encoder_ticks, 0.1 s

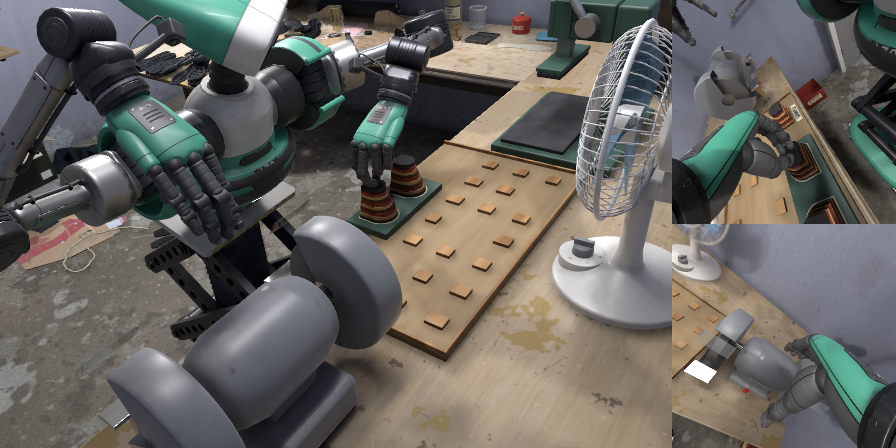R joints 146 79 -80 109 -84 104 -149, 418 -347 290, 0 0 -100, 100 0 0, 96, tips 15 -12 123, 21 106 124, 4 106 125, -13 107 122, -28 104 102. L joints 117 59 -82 128 120 -65 -21, 365 57 106, 0 -2 -100, -1 100 -2, 4, tips 15 -37 124, 24 -56 125, 6 -56 125, -10 -40 66, -21 -39 60. Torso joints 157. Base. Camera 919 -663 637, -56 61 -57, 78 62 -11
3712,2943,1138,3289,1096,3236,355,96,15,-12,123,21,106,124,4,106,125,-13,107,122,-28,104,102,3381,2725,1111,3502,3416,1312,1808,4,15,-37,124,24,-56,125,6,-56,125,-10,-40,66,-21,-39,60,157,0,0,2048

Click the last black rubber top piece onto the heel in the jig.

3714,2941,1139,3287,1097,3238,355,96,15,-12,123,21,106,124,4,106,125,-13,107,122,-28,104,102,3393,2724,1104,3501,3426,1310,1806,33,16,-19,124,25,-74,125,6,-76,126,-10,-40,66,-21,-39,59,156,0,0,2048
